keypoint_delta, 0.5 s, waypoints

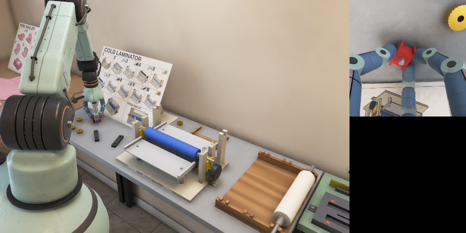R -348 624 1103, 0 100 0, -32 0 95, 20, tips 0 -24 148, 12 9 148, -12 8 148. Base. Camera 644, 0 49 87, 100 0 0

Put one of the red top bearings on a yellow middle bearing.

R500489499496500515506500487t500515494i495491496m505491496
